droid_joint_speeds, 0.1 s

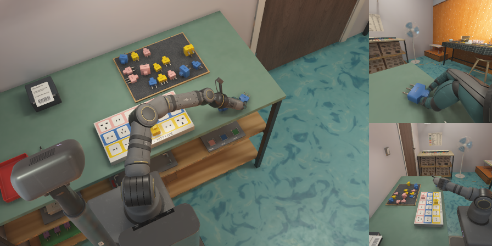R joints 20 79 -59 72 10 22 128, 329 -574 11, 35 -60 -72, -87 -50 0, 7, tips 13 24 105, 13 50 106, 5 37 62. Torso joints 485. Base. Camera -441 36 1415, 48 -20 -85, -43 -90 -3

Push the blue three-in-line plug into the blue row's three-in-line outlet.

[-0.02, -0.16, -0.01, 0.07, -0.03, 0.04, -0.09, 1.00, 0.010, 0.060, -0.035, 0.014, -0.046, -0.035, 0.000, 0.000, 0.000, 0.000, 0.000, 0.000, 0.00]
